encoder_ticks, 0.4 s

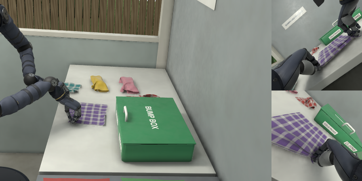R joints 29 22 -55 99 9 -74 49, 521 -56 17, 0 0 -100, 99 14 0, 0, tips 14 38 125, 19 52 126, 4 51 125, -13 47 122, -27 49 110. L joints 15 46 -74 115 -51 -65 99, 448 152 25, 60 -2 -80, -80 3 -60, 0, tips 13 -40 125, 17 -51 126, 4 -48 125, -13 -47 122, -27 -49 109. Torso joints 747. Base. Camera 773 -1542 832, 3 92 -39, 100 0 8
2383,2294,1425,3177,2152,1211,2604,0,14,38,125,19,52,126,4,51,125,-13,47,122,-27,49,110,2221,2570,1208,3354,1462,1308,3177,0,13,-40,125,17,-51,126,4,-48,125,-13,-47,122,-27,-49,109,747,0,0,2048

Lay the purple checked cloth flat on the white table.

2375,2297,1423,3185,2147,1209,2608,24,15,18,125,21,74,127,4,76,127,-14,78,123,-30,76,112,2221,2571,1209,3357,1464,1307,3174,0,16,-37,123,19,-57,125,4,-60,125,-14,-62,123,-28,-59,109,747,0,0,2048
